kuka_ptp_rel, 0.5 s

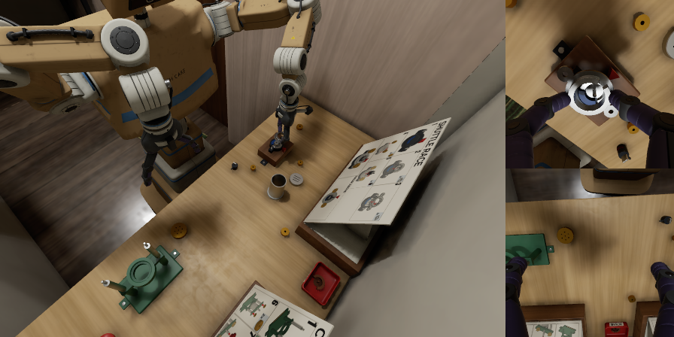R joints 146 15 -116 97 -76 50 75, 368 -176 285, 0 0 -100, 0 100 0, 126, tips 0 -74 146, 0 74 147. L joints 117 28 -116 103 -72 18 -54, 405 236 101, 1 1 -100, 80 -60 0, 39, tips 0 28 146, 0 -28 146. Torso joints 440. Base. Camera 736 -299 832, -35 41 -85, 70 71 6

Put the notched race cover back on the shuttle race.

R: PTP_REL {A1 -0.01, A2 0.04, A3 0.02, A4 0.06, A5 0.01, A6 -0.03, A7 0.04}
L: PTP_REL {A1 -1.25, A2 -1.38, A3 0.33, A4 0.34, A5 0.67, A6 -1.01, A7 0.51}
L: GRIP(23.8)
